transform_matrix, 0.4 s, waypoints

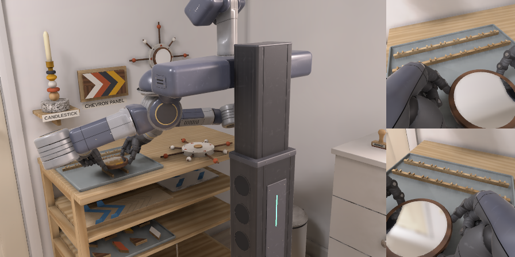R 514 136 50, 0 53 -85, 100 1 0, 34, tips 13 13 124, 14 81 125, 6 44 74, -10 40 66, -21 39 60. L 512 243 50, 2 -52 -85, -100 -2 0, 34, tips 13 -13 124, 14 -81 125, 6 -44 74, -10 -40 66, -21 -39 60. Base. Camera -823 746 580, 78 -56 -27, -59 -81 -3
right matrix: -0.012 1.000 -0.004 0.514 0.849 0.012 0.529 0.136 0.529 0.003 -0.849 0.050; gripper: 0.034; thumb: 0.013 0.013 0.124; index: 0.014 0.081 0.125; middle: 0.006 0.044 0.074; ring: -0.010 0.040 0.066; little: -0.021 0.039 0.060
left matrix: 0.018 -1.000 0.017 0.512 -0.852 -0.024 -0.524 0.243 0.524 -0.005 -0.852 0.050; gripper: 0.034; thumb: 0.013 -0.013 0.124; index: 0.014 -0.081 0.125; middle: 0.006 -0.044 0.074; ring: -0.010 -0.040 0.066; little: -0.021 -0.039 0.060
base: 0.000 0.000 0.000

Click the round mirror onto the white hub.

right matrix: -0.017 1.000 -0.008 0.512 0.846 0.019 0.533 0.140 0.533 0.002 -0.846 0.066; gripper: 0.016; thumb: 0.016 0.022 0.124; index: 0.016 0.072 0.125; middle: 0.006 0.044 0.069; ring: -0.010 0.040 0.061; little: -0.020 0.039 0.056
left matrix: 0.015 -1.000 0.013 0.511 -0.848 -0.020 -0.529 0.239 0.529 -0.003 -0.848 0.065; gripper: 0.015; thumb: 0.016 -0.025 0.123; index: 0.016 -0.069 0.124; middle: 0.006 -0.044 0.070; ring: -0.010 -0.040 0.062; little: -0.020 -0.039 0.056
